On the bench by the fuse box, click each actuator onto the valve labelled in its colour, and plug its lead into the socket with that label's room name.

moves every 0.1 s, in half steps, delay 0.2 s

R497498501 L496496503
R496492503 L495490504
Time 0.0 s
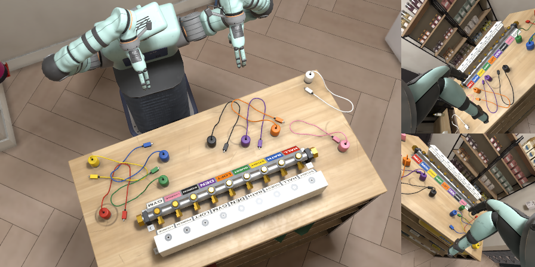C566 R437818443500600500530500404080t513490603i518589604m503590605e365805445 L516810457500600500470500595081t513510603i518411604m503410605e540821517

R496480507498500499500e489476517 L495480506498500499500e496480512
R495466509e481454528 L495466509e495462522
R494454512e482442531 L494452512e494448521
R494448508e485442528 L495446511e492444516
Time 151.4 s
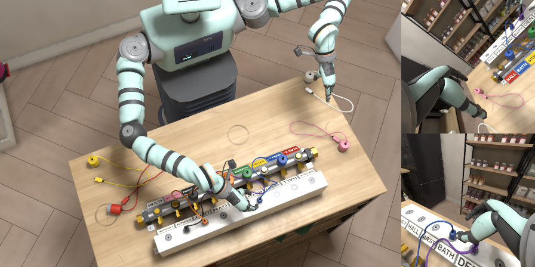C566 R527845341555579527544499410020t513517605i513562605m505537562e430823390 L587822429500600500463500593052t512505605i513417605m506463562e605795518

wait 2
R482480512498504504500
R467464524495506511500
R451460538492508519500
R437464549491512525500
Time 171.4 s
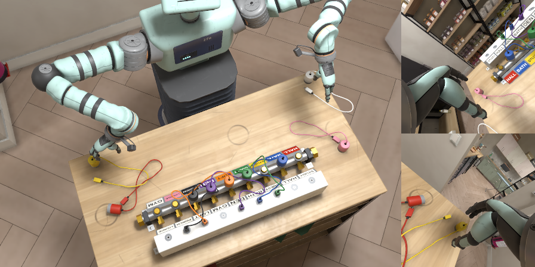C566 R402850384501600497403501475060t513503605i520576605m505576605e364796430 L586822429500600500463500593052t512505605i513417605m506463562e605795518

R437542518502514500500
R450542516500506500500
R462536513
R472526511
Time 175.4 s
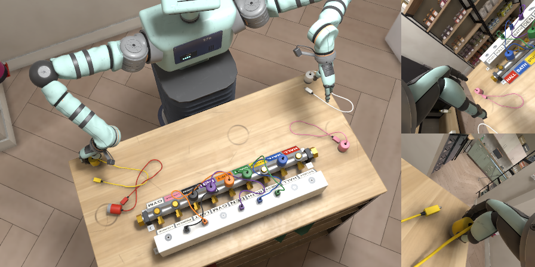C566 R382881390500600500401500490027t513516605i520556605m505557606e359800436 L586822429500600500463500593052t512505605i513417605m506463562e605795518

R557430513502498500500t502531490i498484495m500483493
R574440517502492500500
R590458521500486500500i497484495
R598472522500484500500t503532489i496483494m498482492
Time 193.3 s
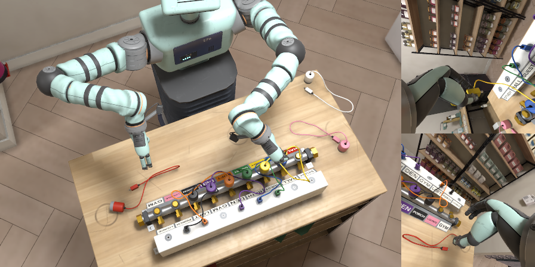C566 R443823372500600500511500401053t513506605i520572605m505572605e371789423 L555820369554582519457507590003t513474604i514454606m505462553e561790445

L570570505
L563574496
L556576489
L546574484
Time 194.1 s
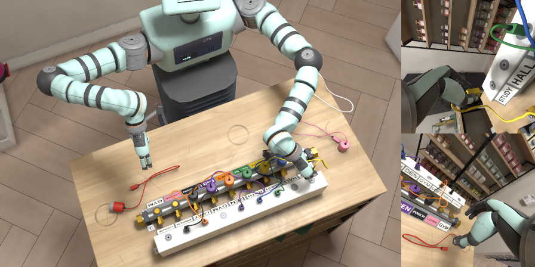C566 R443823371500600500511500401053t513506605i520572605m505572605e371789423 L579851364554582520456507590003t513474604i514454606m505462553e573808446

L505510495
L504504499
hold
hold
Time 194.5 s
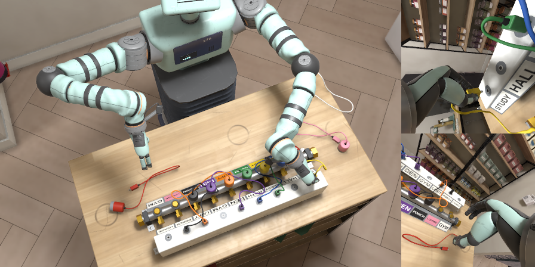C566 R443823372500600500511500401053t513506605i520572605m505572605e371789423 L580855362554582520456507590003t513474604i514454606m505462553e572811445

L500498504
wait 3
L502502502502500498500
L502508502504500497500
L500512502504500497500
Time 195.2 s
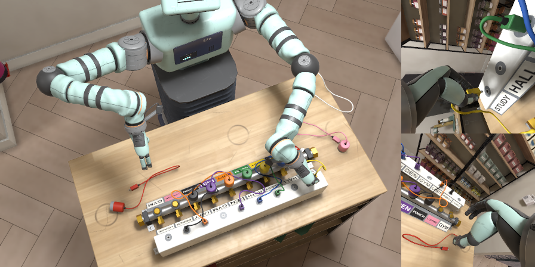C566 R443823372500600500511500401053t513506605i520572605m505572605e371789423 L580855362554582520457507590003t513474604i514454606m505462553e572811445

L500512504
L501510504500500498500
L501506504
hold
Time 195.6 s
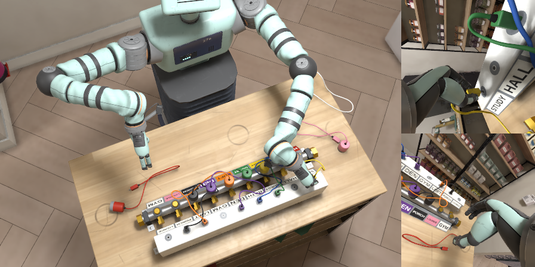C566 R443823371500600500511500401053t513506605i520572605m505572605e371789423 L580859362556580522457506590003t513474604i514454606m505462553e571813443

hold
L502500502
hold
hold
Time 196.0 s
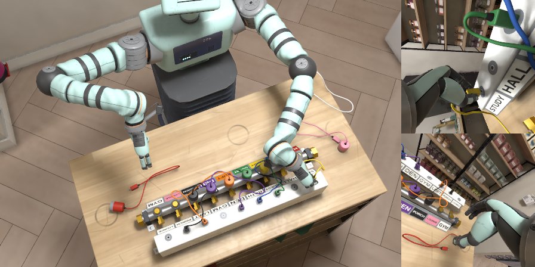C566 R443823372500600500511500401053t513506605i520572605m505572605e371789423 L580859362556580522457506590003t513474604i514454606m505462553e570813443

hold
L501504504498500500500
L502510502496500500500
L502514502494500497500
L501516504494500497500
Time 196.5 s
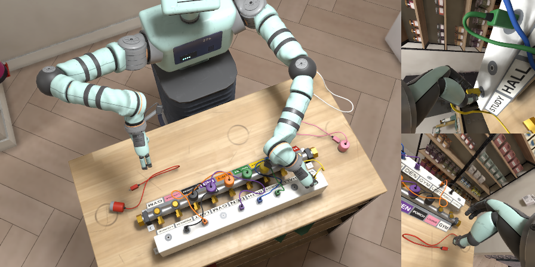C566 R443823372500600500511500401053t513506605i520572605m505572605e371789423 L580859362556580521457507590003t513473604i514454606m505462553e571814443

L501518504494500497500t506479492
L504518502494500499500e500504500
L504516502
hold
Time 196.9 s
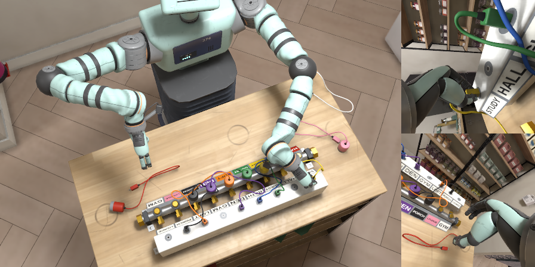C566 R443823372500600500511500401053t513506605i520572605m505572605e371789423 L580861362558579518457511589003t511473604i514453606m505462553e571815444

L504516500500500500500
Lt504480493
L506514503
hold
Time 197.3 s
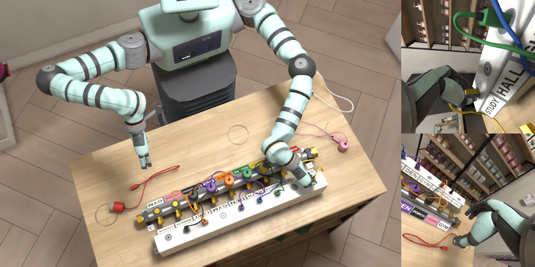C566 R443823372500600500511500401053t513506605i520572605m505572605e371789422 L579861362559579516457514589003t510473604i514453606m505462553e571814444

L506512503502500502500
L506504501509502505500
L506496501513502508500
L506494503509500505500
L504494502
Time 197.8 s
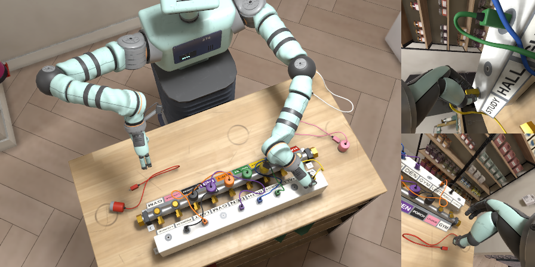C566 R443823372500600500511500401053t513506605i520572605m505572605e371789422 L580861362557580520457508590003t511474604i514454606m505462553e570814443

hold
hold
hold
Lt501479492
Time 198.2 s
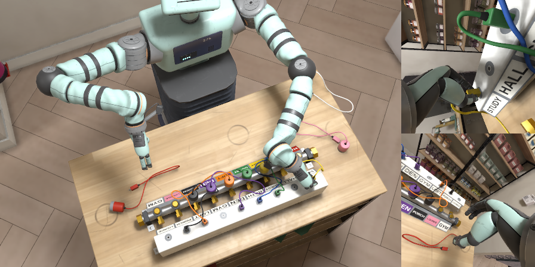C566 R443823372500600500511500401053t513506605i520572605m505572605e371789423 L580860361556580522457506590004t512474605i514454606m505462553e570814443

Lt500484495i502516494
L501498504t500494498i501505498
L501502504t500501500i499500500
Li496499499
Lt499502500i498499499
L500494502t500502500i499498499
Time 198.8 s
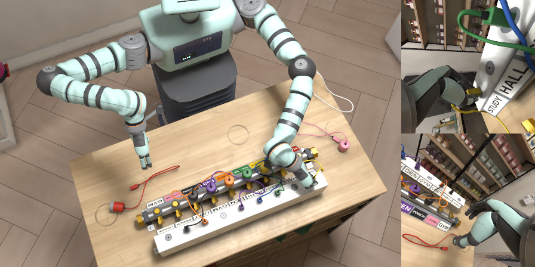C566 R443823372500600500511500401053t513506605i520572605m505572605e371789423 L580861362556580522457506590006t512476605i515453606m505462553e570814443

L496484501t500505500i499493500m500500501
L490470499t501510500i499486500m500499503
L482458496t501508500m500501506
L479450493t501503500i500493500m500503505
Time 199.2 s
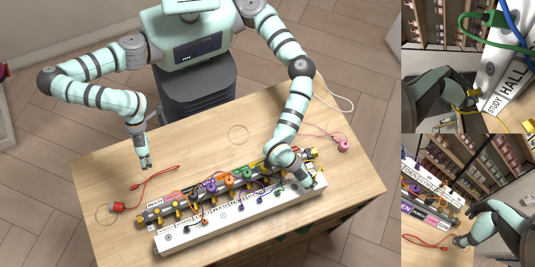C566 R443823371500600500511500401053t513506605i520572605m505572605e371789423 L579859361556580522457506590012t512479605i513448605m505462553e569812443

L479448493t500499500m500501506
L480458496m500500504
L488470499
L496484501
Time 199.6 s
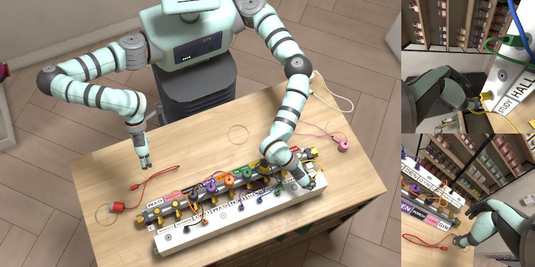C566 R443823372500600500511500401053t513506605i520572605m505572605e371789423 L575850359556580522457506590021t513484605i513439606m505464559e566809441

L500494502m500500501
hold
hold
R491480495499502506500t500497500i500503500m500503500 L505480525499500506500
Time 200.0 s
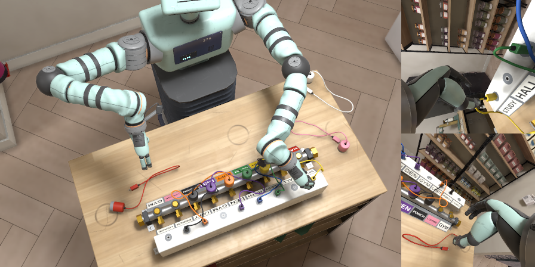C566 R443823372500600500511500401053t513506605i520572605m505572605e371789423 L573846358556580522457506590020t513483605i513439606m505463562e564808441

R480464483498504514500t500496500i500504500m500504500 L510462548497502510500
R471474472497506524500 L518452569494502515500e572458549
R461496461496508532500 L520450581493502521500
R453528454497510538500 L521456591493504525500
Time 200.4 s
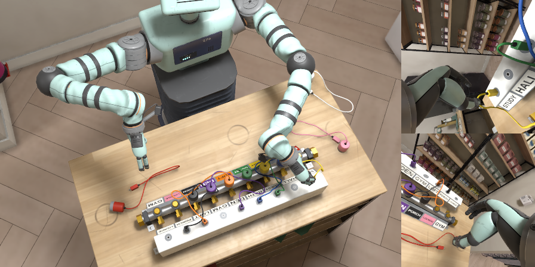C566 R440819369495600500510500401057t513504605i520574605m505574605e372788422 L574843363554582520457505590020t513483605i513439606m505464562e570805444

R452556452499510540500 L522460598490504529500
R454576452499512542500 L522464601490502531500
R457584456497512542500 L521466603492502529500
R462592463499510542500e545500461 L523470604492504529500
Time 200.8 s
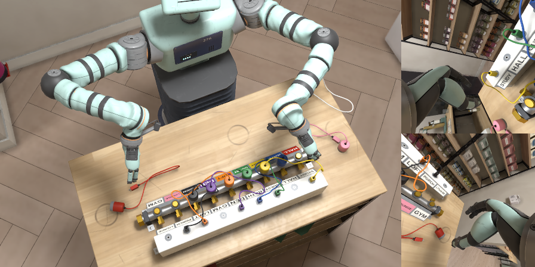C566 R430825359469595500503501400060t513503605i520576605m505576605e376788418 L578834381539591513460504591020t513483605i513439606m505464562e589797462

R468596468501510542500e562490457 L523472604492504529500
R471596470501510542500e575496451 L523472606494502530500
R475598473501510538500e577514447 L522476601495502528500
R478596479502508532500 L519478593495502524500
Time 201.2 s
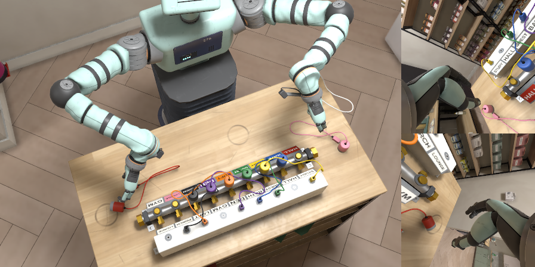C566 R421844350441581504494501400060t513503605i520576605m505576605e386788410 L582828403519598505462503592020t513483605i513439606m505464562e602795487

R482588486501506524500 L516480583496502518500
R487572490500504514500 L512484568499500512500
R492552497499500506500 L508488551
R496528500 L502492529
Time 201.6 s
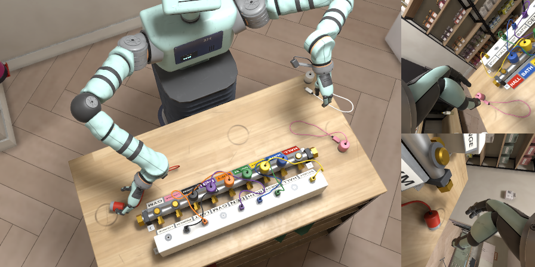C566 R415866345423563510487500401060t513503605i520576605m505576605e402795398 L586824424502600500463501593020t512483605i513439606m505464562e605794515

R498508500500500500500
hold
R500498502
hold
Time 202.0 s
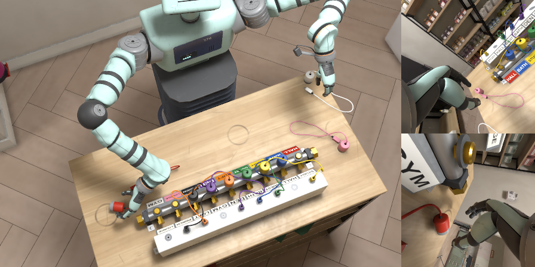C566 R415872345422561510487500401060t513503605i520576605m505576605e403798397 L587823429500600500463500593020t512483605i513439606m505464562e605794519

hold
hold
hold
R496498501
L498496502
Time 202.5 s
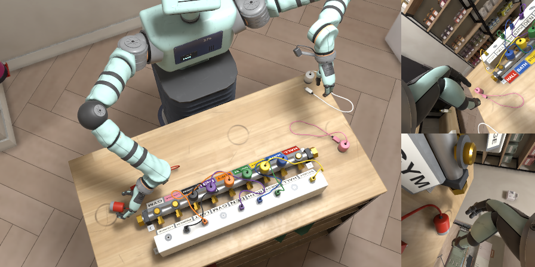C566 R415872345422562510487500401060t513503605i520576605m505576605e403798397 L587823429500600500463500593020t512483605i513439606m505464562e605794519

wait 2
L498498502
hold
R496508501t500504500i500494500m500495500
R490528503
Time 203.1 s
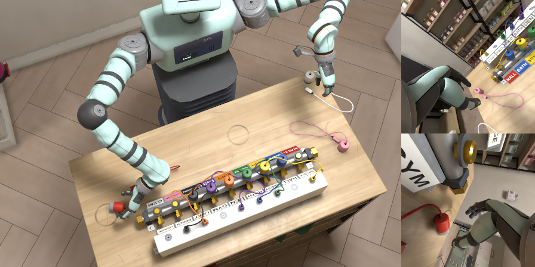C566 R415872345422562510487500401060t513503605i520576605m505576605e403798397 L586823429500600500463500593020t512483605i513439606m505464562e605794519

R483544504t500504500i500494500m500495500
R481554504t500504500i500495500m500495500
R483550504t500504500i500495500m500495500
R488538502500500500500t500504500i500495500m500495500
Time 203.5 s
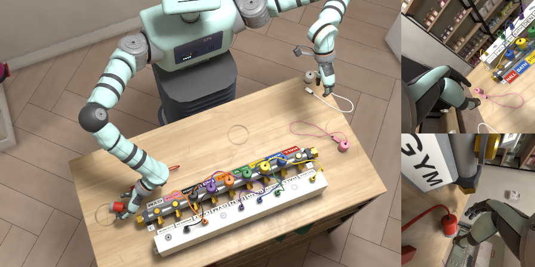C566 R412879345422561511487500401051t513506605i520570605m505571605e403801396 L586823429500600500463500593020t512483605i513439606m505464562e605794519

R492522503t500504500i500495500m500495500
Rt500504500i500495500m500496500
Rt500504500i500495500m500496500
Rt500504500i500495500m500496500
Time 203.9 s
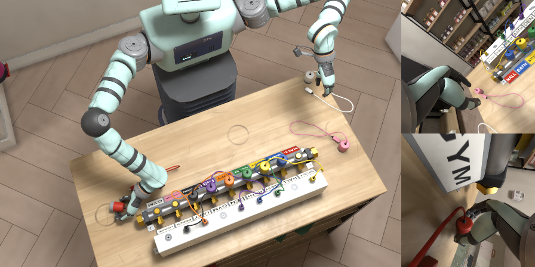C566 R410887345422561511486500401039t513512605i520563605m505564605e403807395 L586823429500600500463500593020t512483605i513439606m505464562e605794519

Rt500504500i500495500m500496500
Rt500505500i500495500m500496500
Rt500500499i500501500m500496500
Rt500501500i500499500m500501500
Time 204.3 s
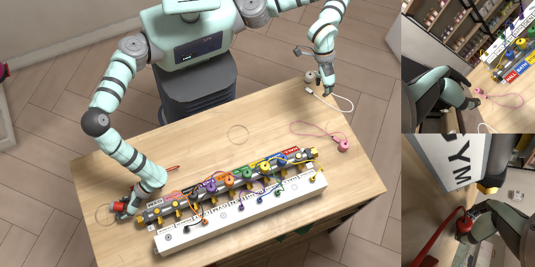C566 R410887345422561511486500401031t513515605i520558605m505560605e403807395 L586823429500600500463500593020t512483605i513439606m505464562e605794519

Rt501512498i499494499m500496499
Rt502523495i498489497m500492497
Rt502530491i498485495m500487495
Rt502528491
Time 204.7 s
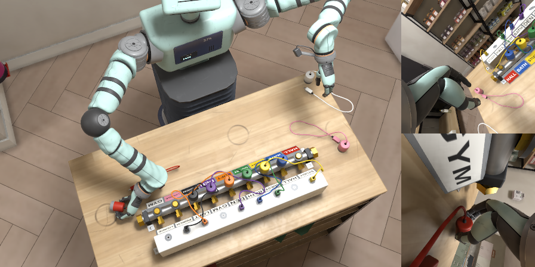C566 R410887345422561511486500401029t513517604i520558606m505559605e403807395 L586823429500600500463500593020t512483605i513439606m505464562e605794519

Rt502528491i498485495m499487495
Rt503528491
hold
R500488502
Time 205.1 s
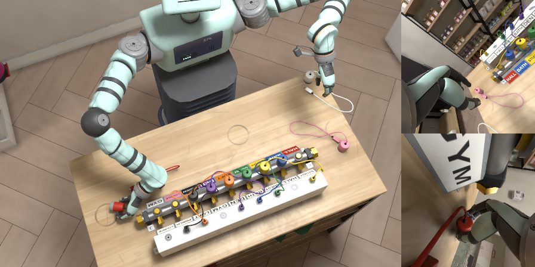C566 R410887345422561511486500401028t512517604i520557605m505558605e403807395 L586823429500600500463500593020t512483605i513439606m505464562e605794519

R501470504
R503452510
R504434519e486462514
R508422529e479456520
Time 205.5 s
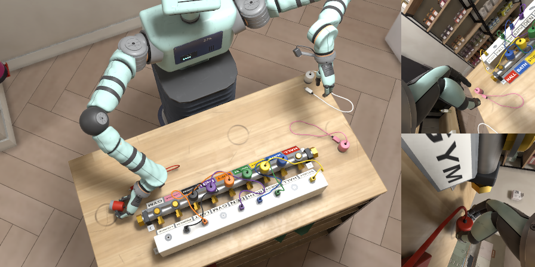C566 R410883345422562511486500401028t513517604i520557605m505558605e403805395 L586823429500600500463500593020t512483605i513439606m505464562e605794519

R513418542500498498500e481450524
R519420555499496494500
R524426567499496490500
R531434574500494484500
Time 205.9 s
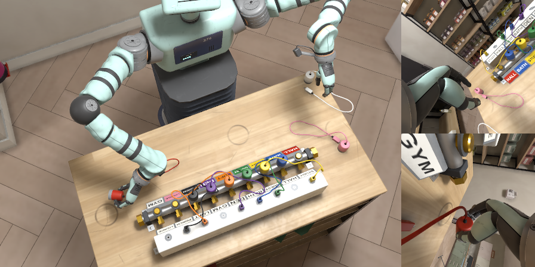C566 R414865354423564508489499401028t513517604i520557605m505558605e396791402 L586823429500600500463500593020t512483605i513439606m505464562e605794519

R539444577499490478500
R549452577499488476500
R558458572501488476500
R568464567501488474500
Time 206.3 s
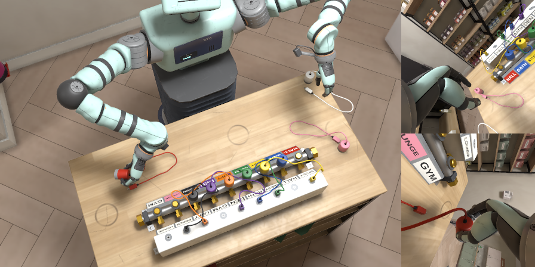C566 R421854368432573503495499400028t513517604i520557605m505558605e390785408 L586823429500600500463500593020t512483605i513439606m505464562e605794519

R577470562502488472500
R582474557502488472500
R584476553503488472500
R587480549503488472500
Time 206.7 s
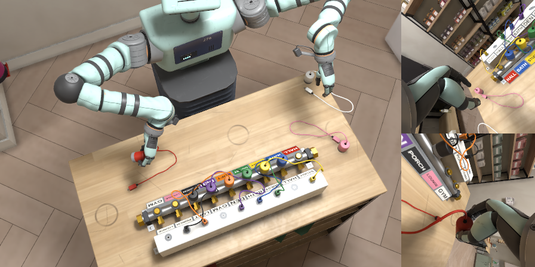C566 R439847383450587496506499400028t513517604i520557605m505558605e390781411 L586823429500600500463500593020t512483605i513439606m505464562e605794518

R587482545503488472500
R591484544505486472500
R592486542505486472500
R592486538505488472500
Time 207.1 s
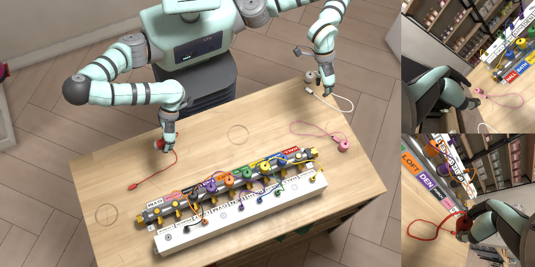C566 R457844392466594494514499401028t513517605i520557605m505558605e396779409 L586823429500600500463500593020t512483605i513439606m505464562e605794518

R594488536507488473500
R594490536507486473500
R594490534508486471500t501528491e550524474
R595490530510486471500
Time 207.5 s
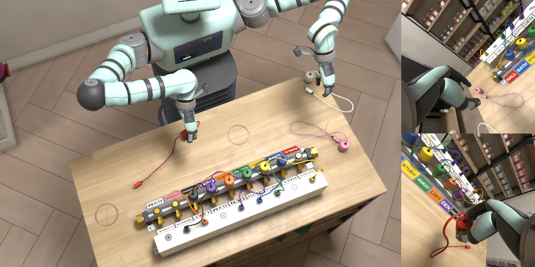C566 R478842400485599496524500403028t513517605i520557605m505558605e407779404 L587823429500600500463500593020t512483605i513439606m505464562e605794518

R593490528509486473500
R595490526509486473500
R598492524510486471500
R596492520512486471500
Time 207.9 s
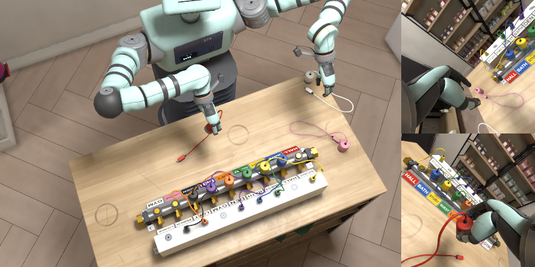C566 R502840407507600503535500406028t511517604i520557605m505558605e422784399 L587823429500600500462500593020t512483605i513439606m505464562e605794518

R597492514511486473500
R598494508511486473500
R598494502513486473500
R597494494513488473500
